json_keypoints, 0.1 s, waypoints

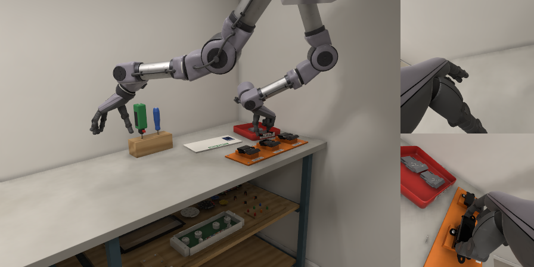R 115 -402 877, 0 -2 -100, -75 -66 1, 30, tips 14 18 124, 24 81 124, 5 45 63, -12 43 55, -28 40 51. L 622 5 995, 0 0 -100, -100 0 0, 96, tips 15 12 123, 26 -105 124, 5 -106 125, -16 -106 122, -40 -102 103. Base. Camera 114 1005 1298, 19 -94 -29, -98 -19 -3
{"right": {"points": [115.8, -400.2, 997.4, 134.1, -385.9, 877.1, 96.6, -418.9, 877.8], "thumb": [14.1, 18.0, 123.8], "index": [23.6, 81.0, 124.3], "middle": [5.0, 44.7, 62.5], "ring": [-11.8, 42.7, 55.5], "little": [-27.7, 39.8, 50.9]}, "left": {"points": [622.3, 5.2, 1115.3, 564.2, 5.2, 995.4, 680.2, 5.2, 995.3], "thumb": [15.0, 12.0, 123.1], "index": [25.9, -105.4, 124.4], "middle": [5.0, -106.2, 125.3], "ring": [-16.1, -106.3, 121.7], "little": [-39.7, -102.0, 103.2]}, "base": [0.0, 0.0, 0.000]}

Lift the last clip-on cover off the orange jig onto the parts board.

{"right": {"points": [159.6, -409.5, 997.7, 172.5, -398.4, 877.4, 143.9, -423.4, 878.0], "thumb": [21.1, 37.4, 120.3], "index": [20.6, 47.0, 117.3], "middle": [5.0, 43.8, 63.7], "ring": [-11.7, 43.2, 55.4], "little": [-27.4, 39.4, 50.9]}, "left": {"points": [622.8, 5.1, 1115.8, 564.9, 5.0, 995.8, 680.9, 5.0, 995.8]}, "base": [-0.1, -0.1, 0.000]}
